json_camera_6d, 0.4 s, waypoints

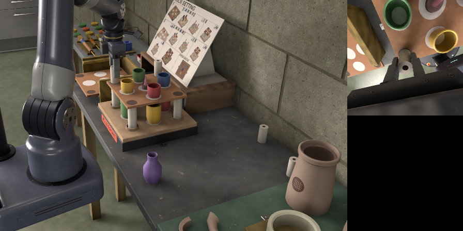R -204 -151 1431, -3 87 49, 41 46 -79, 28. Base. Camera 760, 3 -87 -49
{"arm": {"position": [-0.204, -0.151, 1.431], "rotation": [0.911, -0.176, 0.373, 0.411, 0.457, -0.789], "gripper": 0.028}, "base": [0.000, 0.000, 0.000]}

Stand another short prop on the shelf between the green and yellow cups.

{"arm": {"position": [-0.205, -0.147, 1.433], "rotation": [0.911, -0.176, 0.373, 0.411, 0.458, -0.788], "gripper": 0.046}, "base": [0.000, 0.000, 0.000]}
